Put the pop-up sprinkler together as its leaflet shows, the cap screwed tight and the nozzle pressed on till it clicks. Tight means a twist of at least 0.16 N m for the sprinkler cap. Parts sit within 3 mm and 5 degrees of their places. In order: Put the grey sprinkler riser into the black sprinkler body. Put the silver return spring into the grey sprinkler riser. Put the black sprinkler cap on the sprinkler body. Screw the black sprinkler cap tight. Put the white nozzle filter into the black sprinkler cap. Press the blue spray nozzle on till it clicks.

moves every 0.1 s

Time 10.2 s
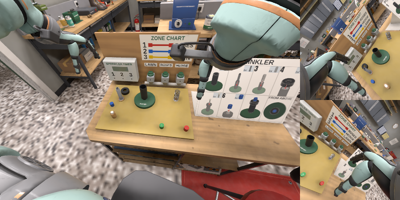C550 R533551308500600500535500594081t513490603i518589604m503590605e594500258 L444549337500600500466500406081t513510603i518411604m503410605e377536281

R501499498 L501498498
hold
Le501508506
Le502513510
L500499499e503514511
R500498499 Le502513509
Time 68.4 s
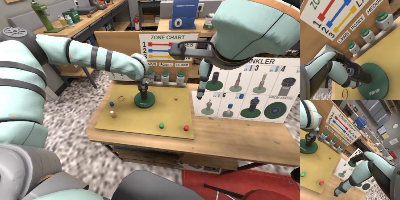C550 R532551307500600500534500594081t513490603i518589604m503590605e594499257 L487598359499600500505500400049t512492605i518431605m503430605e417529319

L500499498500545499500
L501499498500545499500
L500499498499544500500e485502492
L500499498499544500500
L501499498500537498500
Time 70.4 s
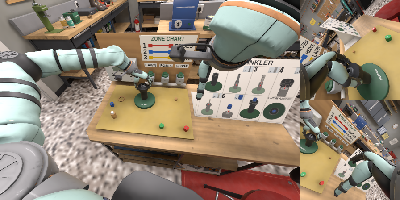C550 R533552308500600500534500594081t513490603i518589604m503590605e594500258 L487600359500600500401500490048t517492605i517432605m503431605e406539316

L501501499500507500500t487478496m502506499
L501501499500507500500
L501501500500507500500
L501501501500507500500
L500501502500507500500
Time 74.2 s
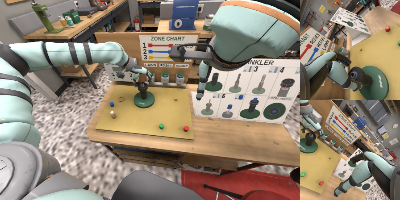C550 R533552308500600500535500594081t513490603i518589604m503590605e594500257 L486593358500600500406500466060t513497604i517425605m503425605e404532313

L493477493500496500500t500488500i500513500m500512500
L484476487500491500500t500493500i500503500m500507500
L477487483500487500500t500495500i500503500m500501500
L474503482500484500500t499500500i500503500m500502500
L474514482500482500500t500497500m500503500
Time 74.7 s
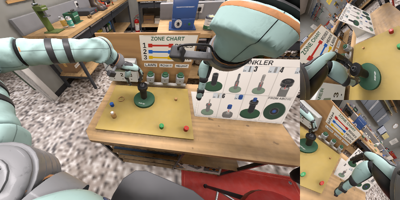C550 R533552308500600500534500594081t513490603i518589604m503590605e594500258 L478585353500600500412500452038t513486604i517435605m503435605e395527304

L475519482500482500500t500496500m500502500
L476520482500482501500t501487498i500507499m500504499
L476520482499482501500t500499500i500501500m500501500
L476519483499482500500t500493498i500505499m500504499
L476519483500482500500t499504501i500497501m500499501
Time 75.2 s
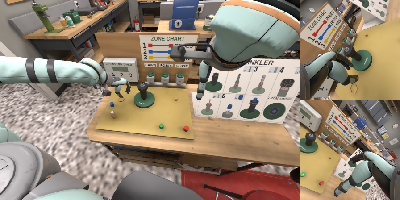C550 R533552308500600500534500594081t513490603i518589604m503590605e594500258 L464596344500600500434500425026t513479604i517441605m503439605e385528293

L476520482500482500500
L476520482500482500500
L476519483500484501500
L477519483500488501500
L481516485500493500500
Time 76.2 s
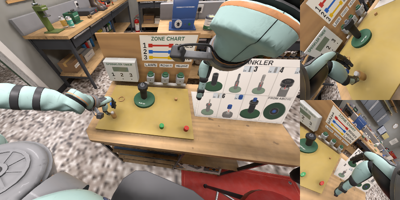C550 R533552308500600500535500594081t513490603i518589604m503590605e594500258 L445613332500600500465500406031t512482605i517439606m503439606e379529283

hold
Lt500495500i500505500m500504500
L500501499t500494500i500507500m500506500
L501505499t500494500i500507500
L501506499t500495500i500507500m500506500
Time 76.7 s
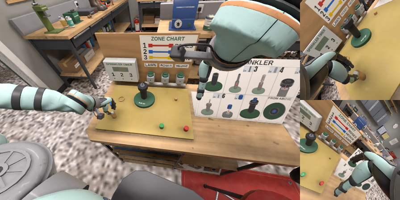C550 R533552308500600500535500594081t513490603i518589604m503590605e594500258 L445614332500600500465500406020t512477605i517445606m503444606e380530284

L500506499t500496500i500507500m500506500
L501504498t500495500i500507500m500506500
L501501498t500495500i500507500m500506500
Lt500494500i500507500m500506500
L500499499t500496499i500504498m500502499
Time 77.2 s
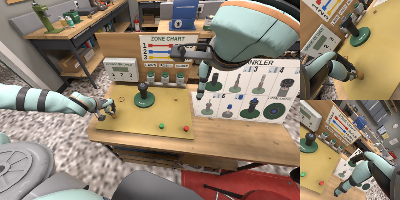C550 R533552308500600500535500594081t513490603i518589604m503590605e594500258 L445616331500600500465500406009t513472605i518452607m503450606e380531286

Lt501492497i500506497m500502498
Lt501488495i499507496m500504497
hold
Lm501505498
L501497499t501492498i500506499m501504499
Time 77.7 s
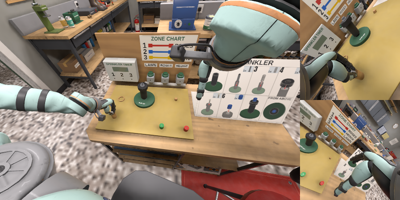C550 R533552308500600500535500594081t513490603i518589604m503590605e594500258 L445617332500600500465500406006t513471604i517454605m503450605e380531286

L500495499
L500490498i500506498
L501483498t500491498
L501477499
L501472499
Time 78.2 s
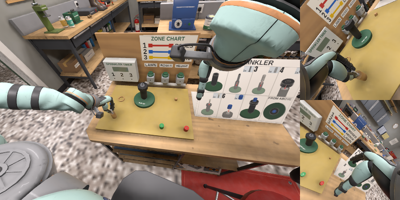C550 R533552308500600500535500594081t513490603i518589604m503590605e594500258 L445610331500600500465500406007t512472605i518455606m504450606e379528282

L507469503500501500500
L516468510500502500500
L524470516500507500500
L530475520500513500500
L532478522500516500500
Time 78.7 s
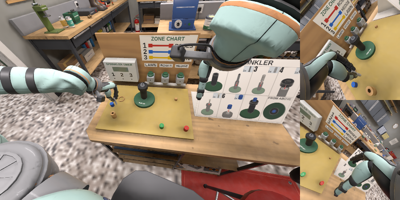C550 R533552308500600500535500594081t513490603i518589604m503590605e594500258 L455595338500600500455500411006t512471605i518455605m504450606e381527286

L533479521500517500500
L532480521501517500500t502490497m500505498e518498527
L532480521501517499500e520496526
L533480521500517499500t502489496m500506497
L533481521500517500500t501488496i499506498
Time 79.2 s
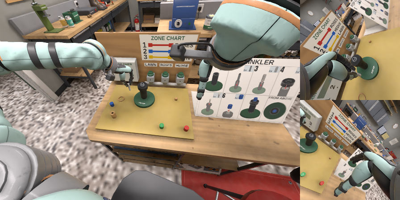C550 R533551308500600500535500594081t513490603i518589604m503590605e594500258 L473584351500600499429499430006t513471605i518455605m503450606e392526300

L531485520501515500500
L529489519501510499500
L521496514501505500500
L512503507501502500500
L506504502
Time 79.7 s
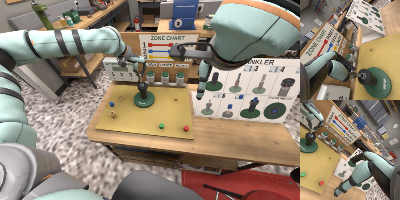C550 R532551308500600500535500594081t513490603i518589604m503590605e594500257 L485581360500600499418499443006t513471605i518455606m503451606e403527311

L502501499
hold
hold
hold
hold
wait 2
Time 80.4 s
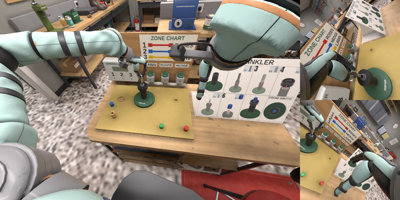C550 R533551308500600500535500594081t513490603i518589604m503590605e594500257 L486582360500600500418500443006t513471605i518455606m503451606e403528311

L500501498501500499500
L500504498502500498500
L500504498
L500504498t499489496
L501507498
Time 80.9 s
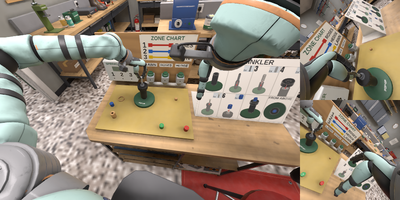C550 R533551308500600500534500594081t513490603i518589604m503590605e594500257 L486585360502600501418502443006t513471604i518455606m503450606e402529311

L501509498
L501512499
L500514499
L500511498
L500507498
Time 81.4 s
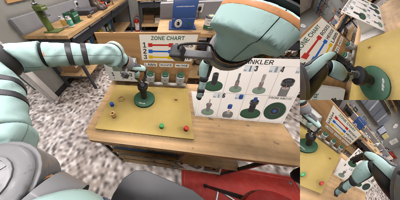C550 R533551308500600500535500594081t513490603i518589604m503590605e594500257 L486592360502600501418502443006t512471604i518455606m503450606e403531312

L501502499
L501499499
hold
hold
Lt500494499i500503499m501503499
L501496499t500499500i500501500m500501500
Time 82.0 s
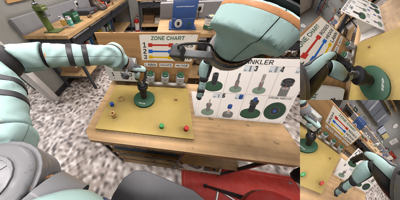C550 R533551308500600500535500594081t513490603i518589604m503590605e594500257 L486592360502600501418502443007t512471605i518455606m503450606e403532312

L501494498t500501500i500499500m500499500
L500493498t500501500i500498500m500498500
L500488499t500502499i500497499m500498499
L500482499t500502500i500497500m500497500
L494479497t501508500i500488500m500492500
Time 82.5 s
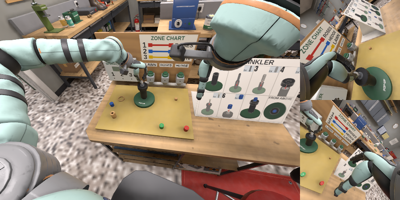C550 R532551308500600500535500594081t513490603i518589604m503590605e594500257 L485586360502600501418502443013t512474604i518451605m503447606e402530311

L485481495500498500500t501513500i500484500m500488500
L475497494500493500500t501510500m500491500e485493485
L467514492500488501500i500493500
L465522492499485501500
L467525493499483500500
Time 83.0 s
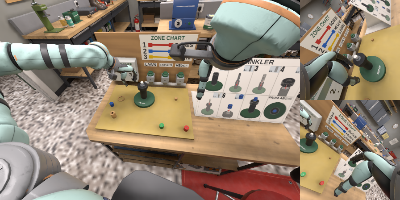C550 R532551308500600500534500594081t513490603i518589604m503590605e594500257 L471589357501600501428502430036t513485605i518436606m503436606e393528302

L469526493499483500500
L469526493499483501500
L469526493500482501500
L469526492500482501500
L469526492499483501500
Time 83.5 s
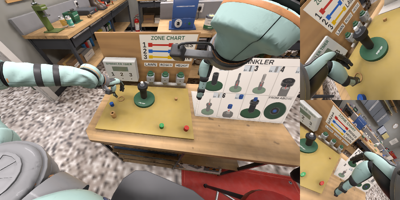C550 R533551308500600500534500594081t513490603i518589604m503590605e594500257 L452606353500600500459501409037t513486605i518436606m503436606e386531295

L469526493499484501500
L472523494500488500500
L476520494500493500500
L483514495500496501500
L489507497
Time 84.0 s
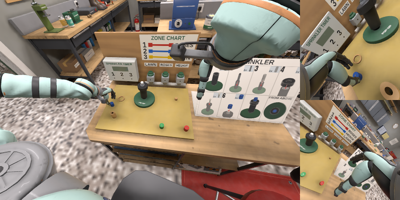C550 R533551308500600500534500594081t513490603i518589604m503590605e594500257 L439617351500600500474500403037t513486605i518436606m503436606e383533291

L495502498
hold
hold
L501503499t500496500i500504500m500504500
L501507499t500494500i500506500m500506500
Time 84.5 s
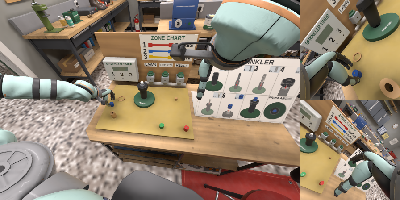C550 R533551308500600500535500594081t513490603i518589604m503590605e594500258 L438619351500600500474500403033t513484605i518438606m503438606e383533291

L501508499i500506500m500506500
L500508499t500495500i500506500m500506500
L501506499t500495500i500506500m500506500
L501503499i500506500m500507500
Lt500495500i500506500m500507500
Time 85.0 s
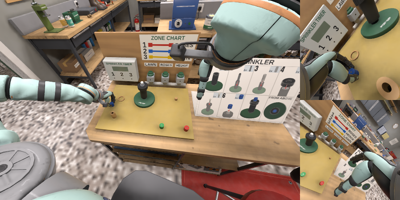C550 R533551308500600500534500594081t513490603i518589604m503590605e594500257 L438623351500600500474500403019t513478605i518447606m503446606e383535293

L500499498t499500500i500507500m500501499
Lt500496499i500503499m501503498
Lt500490497i499505497m501504497
Lt501488496
L500496499t501489497
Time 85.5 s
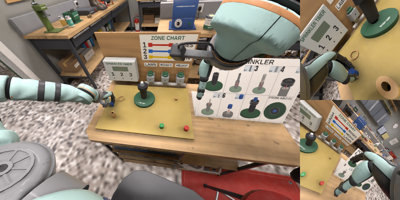C550 R533551308500600500535500594081t513490603i518589604m503590605e594500258 L438624351500600500474500403016t513477604i517449605m504448605e383535293

L501493499i500505499
L501487499t500491498m500505499
L501482499
L502476499500501500500
L505470500500502500500
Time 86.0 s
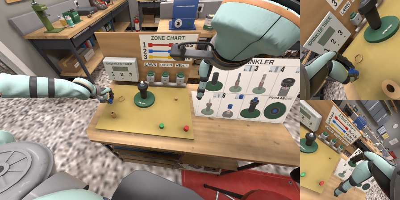C550 R533551308500600500535500594081t513490603i518589604m503590605e594500257 L438614351500600500473500404016t514477604i518449605m503448606e382532290

L512464501500506500500
L519461502500512500500
L526464504500515500500
L532469505500517500500t500488497i499507498m500505498
L536475506500517500500t500490497i499506498
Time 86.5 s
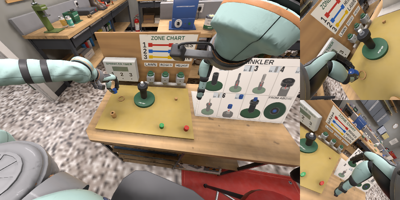C550 R533551308500600500535500594081t513490603i518589604m503590605e594500258 L451597354499600500450500413015t514476604i518449605m503448606e383529290

L539479506500517499500t500491498i500505498e516498523
L540480506500518499500
L540481506500518500500
L540482506500517500500
L540483506501516500500
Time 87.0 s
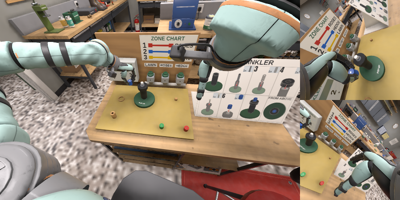C550 R533552308500600500535500594081t513490603i518589604m503590605e594500258 L471588357499600499426499432015t513477604i518450605m503448606e393528303

L537486505501512499500
L532491504500508499500t500490497
L522499503
L512504501
L505503499501500500500
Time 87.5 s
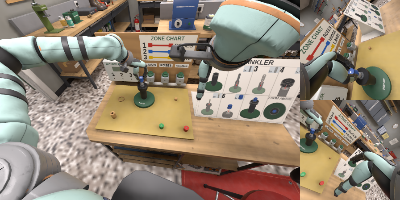C550 R532552308500600500535500594081t513490603i518589604m503590605e594500257 L486586360500600499418500443015t514476604i518449605m503448606e403530312

hold
hold
hold
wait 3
L501501498504500501500t500487496i499507497m501506497
L501504497507500502500t500486496i499508497m501507497
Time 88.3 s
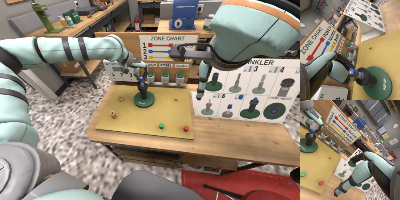C550 R533552308500600500535500594081t513490603i518589604m503590605e594500258 L486587360499600502418501443015t514476604i518450605m503448606e403530312

L501505497505500501500t500485495
L501505498t500485496
L500506499
L500506499
L501506499
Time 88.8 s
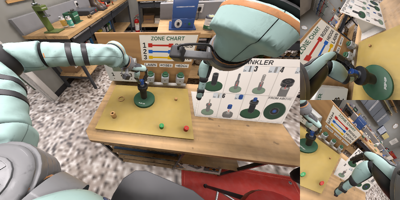C550 R533552308500600500535500594081t513490603i518589604m503590605e594500258 L486591360499600507418503443014t514476604i518450605m503448606e403531312

L501506498
L500506498t500484495i499508497
L500507499t500482494i499510497m501508497e504501502
L500508500t500480493i499511497m501509497
L500507500t501479492i499511496
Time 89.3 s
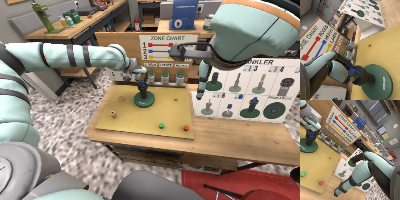C550 R533551308500600500534500594081t513490603i518589604m503590605e594500258 L486593360499600507418503443013t513475604i518451605m504448605e403532313

hold
Lm500509496
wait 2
L499502500t500489497i500505498m501505498
L499499499t500499500i500499500m501500500
L499496499t500501500m500499500
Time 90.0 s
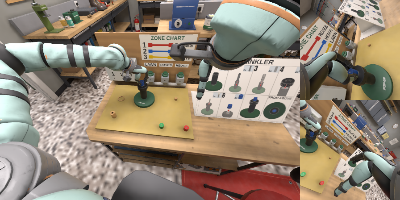C550 R533551308500600500535500594081t513490603i518589604m503590605e594500258 L486593360499600507418503443015t513476604i517450605m503447605e403531313

L500493499t500501500i500499500m500498500
L500487499t500502500i500499500m500498500
L500480497t500502500i500498500m500498500
L498477493t500508500i500489500m500491500
L496477487t500513500i500484500m500486500
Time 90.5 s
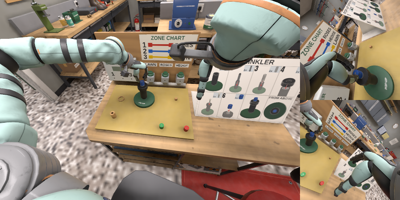C550 R532551307500600500535500594081t513490603i518589604m503590605e594499257 L485586359499600507418503443023t513480604i517445605m503443606e402528310

L493475478498500500500t500517500i500481500m500483500
L489475470497500500500i500486500m500487499
L487475465497500499500
L487477463496500499500
L488480466496500500500m500499500
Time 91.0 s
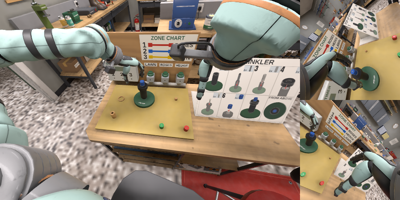C550 R532551308500600500534500594081t513490603i518589604m503590605e594500257 L479573343500600503418502443059t513497604i517425605m503425605e393523300

L491484471497501500500
L494488479
L496491486
L498495492
hold
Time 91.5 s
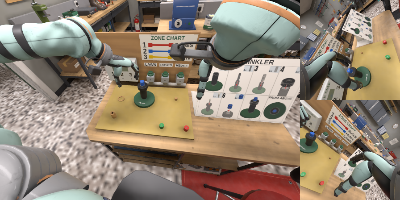C550 R533551308500600500534500594081t513490603i518589604m503590605e594500258 L476568333500600501418500443060t513497604i517425605m503425605e388522293

hold
hold
hold
hold
hold
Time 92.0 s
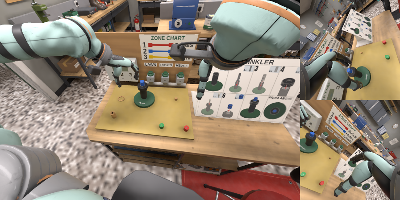C550 R533551308500600500535500594081t513490603i518589604m503590605e594500258 L476568333500600500418500443060t513497604i517425605m503425605e388522293

hold
hold
hold
hold
hold
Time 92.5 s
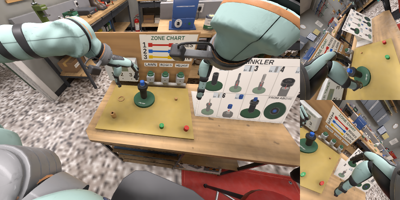C550 R533551308500600500534500594081t513490603i518589604m503590605e594500258 L476568333500600500418500443060t513497604i517425605m503425605e388522293

done
